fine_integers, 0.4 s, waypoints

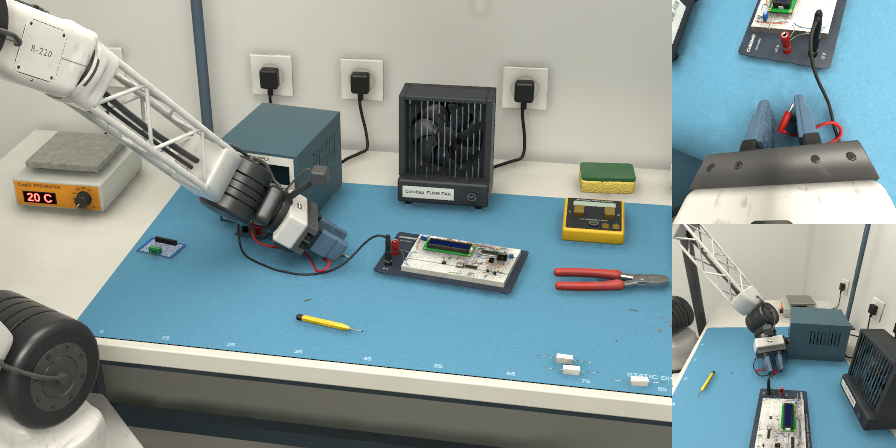R 564 80 22, 70 -42 -57, -51 -86 0, 27. Camera -264 -1280 908, 46 75 -47, 84 -53 -3
56432,7950,2247,24965,-6803,12984,2676

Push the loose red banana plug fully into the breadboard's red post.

56433,7950,2048,24978,-6802,12963,74
